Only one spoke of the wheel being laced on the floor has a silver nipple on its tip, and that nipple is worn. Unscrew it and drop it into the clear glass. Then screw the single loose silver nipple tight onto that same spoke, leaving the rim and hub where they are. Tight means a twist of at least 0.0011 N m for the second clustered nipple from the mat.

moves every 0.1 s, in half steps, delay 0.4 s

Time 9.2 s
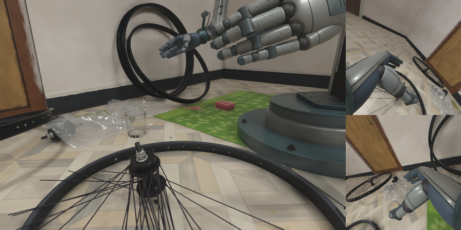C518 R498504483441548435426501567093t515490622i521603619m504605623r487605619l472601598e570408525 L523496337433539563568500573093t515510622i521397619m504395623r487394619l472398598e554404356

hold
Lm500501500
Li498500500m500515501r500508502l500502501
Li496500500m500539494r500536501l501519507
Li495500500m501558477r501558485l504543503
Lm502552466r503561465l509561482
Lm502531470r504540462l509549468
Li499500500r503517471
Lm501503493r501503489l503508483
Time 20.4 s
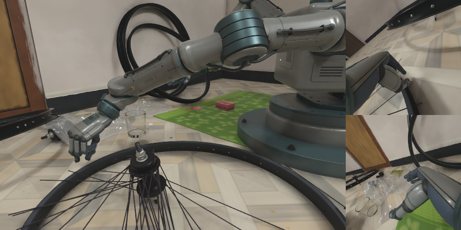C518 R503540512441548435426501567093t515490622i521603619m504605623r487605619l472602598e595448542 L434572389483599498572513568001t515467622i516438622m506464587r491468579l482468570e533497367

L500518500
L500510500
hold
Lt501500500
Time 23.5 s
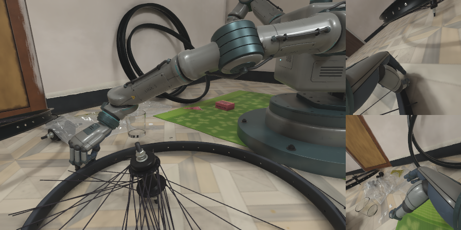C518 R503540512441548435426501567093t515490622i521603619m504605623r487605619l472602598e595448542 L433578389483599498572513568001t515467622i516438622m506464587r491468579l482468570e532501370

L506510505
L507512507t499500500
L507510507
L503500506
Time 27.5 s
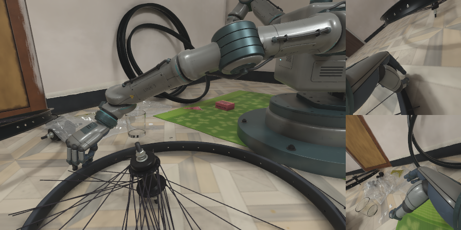C518 R503540512441548435426500567093t515490622i521603619m504605623r487605619l472602598e595448542 L432578387483599498572514568000t515464621i516438622m506464587r491468579l482468570e532502370

L491484491t500501500
L491496489
L497506492t500498499
L502512500t500499500
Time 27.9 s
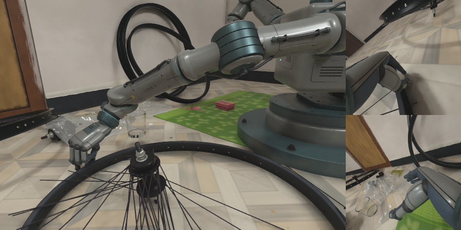C518 R503540512441548435426501567093t515490622i521603619m504605623r487605619l472602598e595448542 L433578389483599498572513568001t515467622i516438622m506464587r491468579l482468570e532502370

L504508504
L507512507
L507510507
L505502507
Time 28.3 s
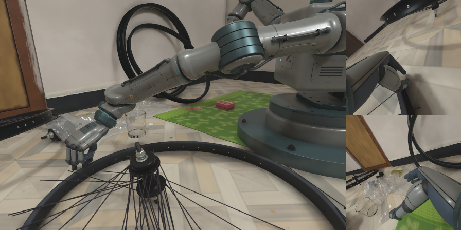C518 R503540512441548435426501567093t515490622i521603619m504605623r487605619l472602598e595448542 L432578387483599498572513568001t515467622i516438622m506464587r491468579l482468570e532502370

L501490506
L494484497
L489484489
L491494489
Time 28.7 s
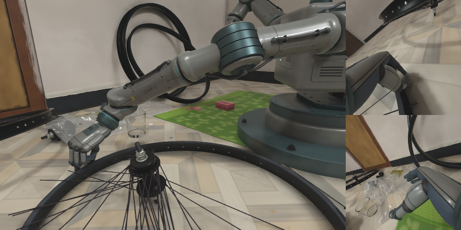C518 R503540512441548435426501567093t515490622i521603619m504605623r487605619l472602598e595448542 L433580388483599498572513568001t515467622i516438622m506464587r491468579l482468570e532502371

L497506494
L502512500
L506510505
L507514505
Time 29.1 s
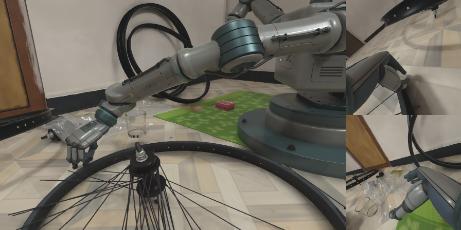C518 R503540512441548435426501567093t515490622i521603619m504605623r487605619l472602598e595448542 L432577387483599498572514568001t515467622i516438622m506464587r491468579l482468570e532501370

L507510507
L509506511
L508498515
hold
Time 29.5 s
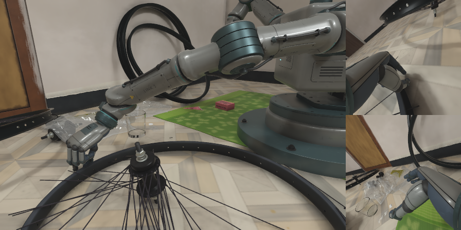C518 R503540512441548435426501567093t515490622i521603619m504605623r487605619l472602598e595448542 L433579388483599498572513568000t515467622i516438622m506464587r491468579l482468570e532502371

hold
hold
L491490493
L484482484
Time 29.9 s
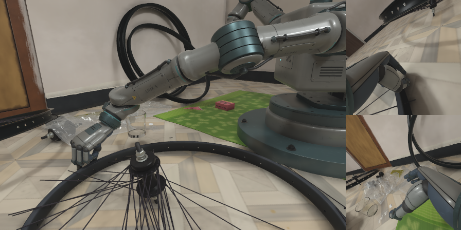C518 R503540512441548435426501567093t515490622i521603619m504605623r487605619l472602598e595448542 L434579390483599498572513568000t515467622i516438622m506464587r491468579l482468570e532502371

L486488484
L495504491
L502512498
L506510503
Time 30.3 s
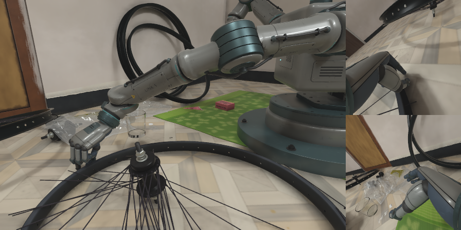C518 R503540512441548435426501567093t515490622i521603619m504605623r487605619l472602598e595448542 L433578389483599498572514568000t515467622i516438622m506464587r491468579l482468570e532501371

L507510505
L507510507
L503500506
L499490506
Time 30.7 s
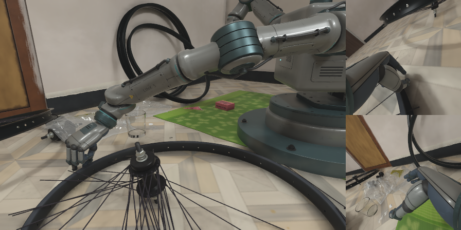C518 R503540512441548435426501567093t515490622i521603619m504605623r487605619l472602598e595448542 L432578387483599499572513568001t515467622i516438622m506464587r491468579l482468570e532502371

L494484499
L491486493
L493496489
L497506494
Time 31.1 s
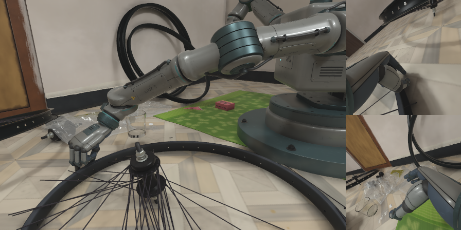C518 R503540512441548435426501567093t515490622i521603619m504605623r487605619l472602598e595448542 L433579389483599498572514568001t515467622i516438622m506464587r491468579l482468570e532502371

L502510498
L506508505
L507510505
L505510507
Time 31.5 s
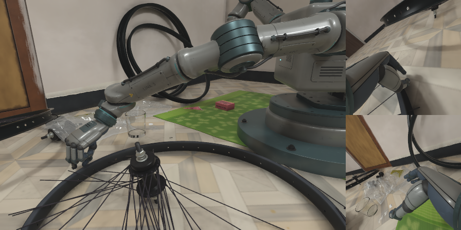C518 R503540512441548435426501567093t515490622i521603619m504605623r487605619l472602598e595448542 L432577387483599498572513568001t515467622i516438622m506464587r491468579l482468570e532501371

L503500506
L501490506
L494484497
L491486491
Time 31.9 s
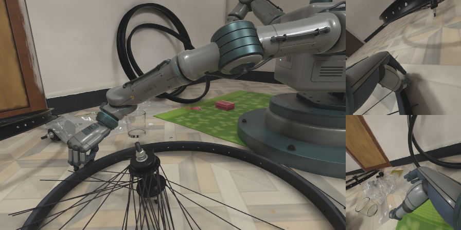C518 R503540512441548435426501567093t515490622i521603619m504605623r487605619l472602598e595448542 L433579388483599498572513568001t515467622i516438622m506464587r491468579l482468570e532502371

L493496491
L497506494
L502512498
L506510505
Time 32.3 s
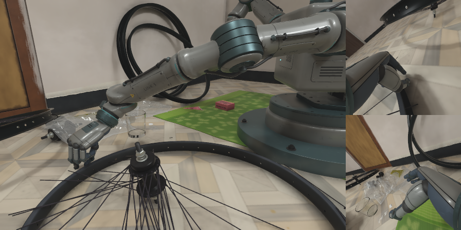C518 R503540512441548435426501567093t515490622i521603619m504605623r487605619l472602598e595448542 L432577388483599498572513568001t515467622i516438622m506464587r491468579l482468570e532501371

L507512507
L505510507
L503500506e500506498
L502488504
